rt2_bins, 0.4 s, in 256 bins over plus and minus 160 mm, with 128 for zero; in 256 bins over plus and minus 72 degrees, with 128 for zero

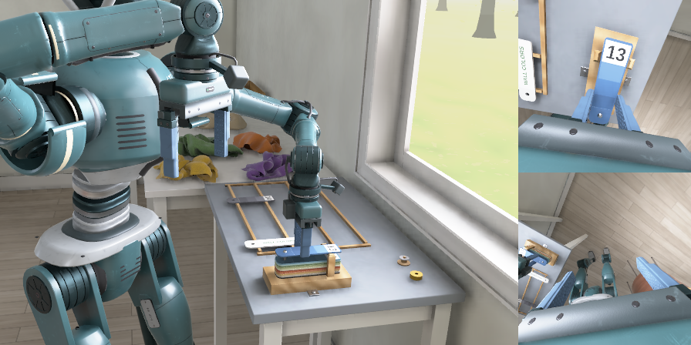R 377 -179 412, 0 0 -100, 0 -100 0, 110. L 360 223 92, 0 0 -100, 69 -72 0, 39. Base. Camera 869 -810 668, -49 81 -33, 85 53 3

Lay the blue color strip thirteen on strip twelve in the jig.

0 128 128 128 128 128 128 0 128 128 121 128 128 128 178 128 128 128
